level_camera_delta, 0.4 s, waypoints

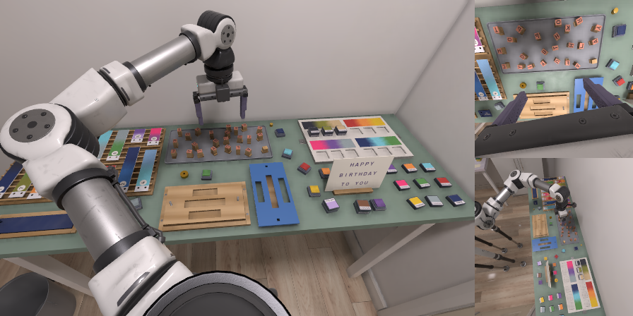R -44 391 512, 0 100 -1, 97 0 24, 110. Base. Head -13 48. Camera 571, 0 74 67, 100 0 0

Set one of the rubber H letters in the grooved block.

R461530596501499500500 B500500500
